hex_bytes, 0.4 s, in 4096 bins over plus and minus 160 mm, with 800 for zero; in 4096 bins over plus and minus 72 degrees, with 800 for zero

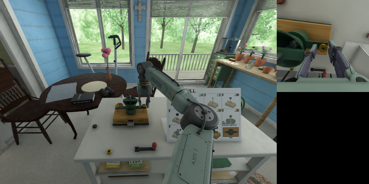R 36 428 583, 0 100 0, 99 0 14, 35. Base. Camera 551, 0 50 87, 100 0 0

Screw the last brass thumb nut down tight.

8008008008008007F9FFF800800800
